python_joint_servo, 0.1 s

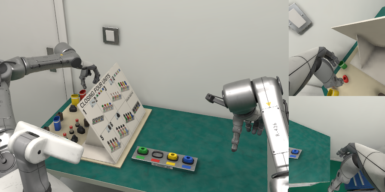R joints 94 70 -49 90 -98 95 -141, 623 -249 318, 0 0 -100, 100 0 0, 104, tips 9 -10 133, 25 112 135, 7 113 135, -11 113 131. L joints 115 88 -120 83 108 -44 13, 691 595 175, 3 0 -100, -100 -4 -3, 49, tips 13 -18 134, 26 -83 135, 7 -83 135, -11 -44 71. Torso joints 552. Base. Camera -204 -595 959, 64 59 -50, 68 -73 0
right.servo_j([1.634, 1.227, -0.848, 1.564, -1.718, 1.659, -2.457])
right.gripper.move(0.104)
right.move_thumb(0.009, -0.010, 0.133)
right.move_index(0.025, 0.112, 0.135)
right.move_middle(0.007, 0.113, 0.135)
right.move_ring(-0.011, 0.113, 0.131)
left.servo_j([2.003, 1.543, -2.098, 1.440, 1.878, -0.761, 0.228])
left.gripper.move(0.049)
left.move_thumb(0.013, -0.018, 0.134)
left.move_index(0.026, -0.083, 0.135)
left.move_middle(0.007, -0.083, 0.135)
left.move_ring(-0.011, -0.044, 0.071)
torso.move(0.552)
base.move(0.000, 0.000, 0.000)

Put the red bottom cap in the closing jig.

left.servo_j([1.864, 1.506, -2.062, 1.363, 1.940, -0.666, 0.123])
left.move_thumb(0.013, -0.017, 0.134)
